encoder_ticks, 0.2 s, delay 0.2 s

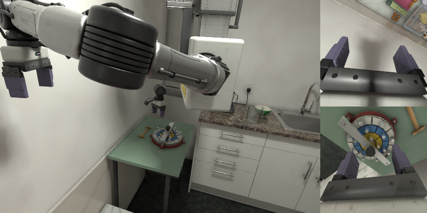R joints -35 35 14 136 37 -100 152, 205 -382 1055, -1 0 -100, 70 -72 -1, 70. L joints 114 57 -101 95 104 -98 38, 525 358 1427, 0 0 -100, 0 100 0, 94. Torso joints 603. Base. Camera 183 814 1572, 1 -93 -36, -100 -3 6
1645,2443,2208,3597,2469,907,3776,70,3341,2696,900,3131,3226,935,2479,94,603,0,0,2048

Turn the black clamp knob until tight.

done
